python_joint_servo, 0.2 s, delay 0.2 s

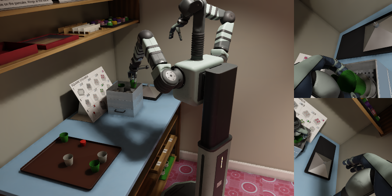R joints 170 39 64 107 83 -32 -27, 401 -204 517, -1 0 -100, 100 0 -1, 81, tips 13 -10 103, 18 89 104, 3 90 105, -11 90 102. L joints 133 -12 17 88 6 -6 -1, 600 16 215, 1 0 -100, -96 29 -1, 44, tips 12 -10 105, 20 -66 106, 6 -67 106, -9 -34 54. Torso joints 777. Base. Camera -771 1059 863, 69 -59 -42, -66 -75 -3
right.servo_j([2.964, 0.676, 1.114, 1.875, 1.450, -0.559, -0.470])
right.gripper.move(0.081)
right.move_thumb(0.013, -0.010, 0.103)
right.move_index(0.018, 0.089, 0.104)
right.move_middle(0.003, 0.090, 0.105)
right.move_ring(-0.011, 0.090, 0.102)
left.servo_j([2.314, -0.207, 0.304, 1.535, 0.110, -0.104, -0.016])
left.gripper.move(0.044)
left.move_thumb(0.012, -0.010, 0.105)
left.move_index(0.020, -0.066, 0.106)
left.move_middle(0.006, -0.067, 0.106)
left.move_ring(-0.009, -0.034, 0.054)
torso.move(0.777)
base.move(0.000, 0.000, 0.000)

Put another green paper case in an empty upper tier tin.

left.servo_j([2.259, -0.222, 0.297, 1.517, 0.114, -0.066, -0.013])
left.gripper.move(0.041)
left.move_thumb(0.013, -0.013, 0.105)
left.move_index(0.021, -0.066, 0.106)
left.move_middle(0.006, -0.065, 0.105)
